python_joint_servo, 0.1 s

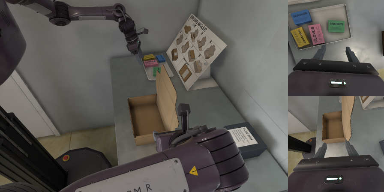R joints 51 44 -52 64 -80 18 11, 533 -190 991, -4 71 -70, 100 0 -6, 63. L joints 21 45 -15 71 -65 -29 56, 551 389 899, 32 -16 -93, -28 -96 7, 67. Torso joints 871. Base. Camera 417 -467 1456, 12 70 -71, 98 -19 -2
right.servo_j([0.892, 0.760, -0.916, 1.123, -1.388, 0.306, 0.195])
right.gripper.move(0.063)
left.servo_j([0.364, 0.791, -0.264, 1.235, -1.135, -0.506, 0.971])
left.gripper.move(0.067)
torso.move(0.871)
base.move(0.000, 0.000, 0.000)

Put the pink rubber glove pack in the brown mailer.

right.servo_j([0.897, 0.765, -0.926, 1.135, -1.384, 0.304, 0.202])
right.gripper.move(0.060)
left.servo_j([0.521, 0.747, -0.318, 1.004, -1.143, -0.631, 1.028])
